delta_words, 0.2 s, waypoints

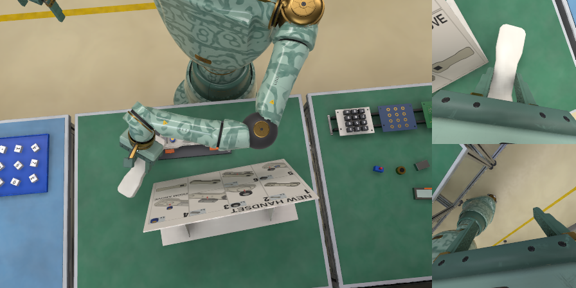R -482 841 596, 0 100 0, -91 0 41, 110. L -223 1011 192, -19 91 -37, -86 2 50, 41. Base. Camera 1100, 0 97 24, 100 0 0

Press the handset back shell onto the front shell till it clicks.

R right 1 tipaway 0 L right 130 down 5 away 40 tipnear 1 cw 50 tipleft 4 close 10 B500500500
